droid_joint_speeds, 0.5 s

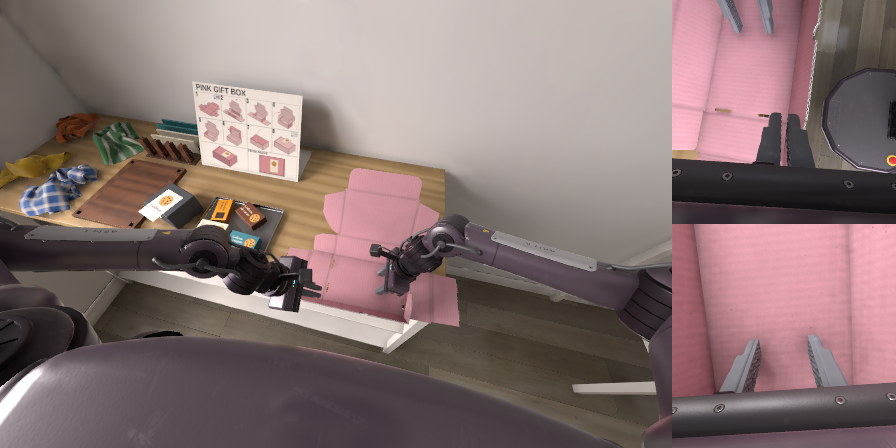R joints 65 37 -97 98 -55 -13 53, 410 -55 880, 0 31 -95, 100 0 0, 46. L joints 64 74 -104 136 -31 -22 40, 317 108 968, 22 -50 -84, -97 -6 -22, 5. Torso joints 852. Base. Head 12 55. Camera 126 16 1552, 56 12 -82, 21 -98 0

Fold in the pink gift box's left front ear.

[-0.01, -0.04, -0.04, -0.09, 0.06, 0.03, -0.04, 0.58, -0.43, 0.16, -0.37, -0.25, 0.96, 0.26, -0.84, 1.00, 0.000, 0.000, 0.000, 0.000, 0.00, 0.00]
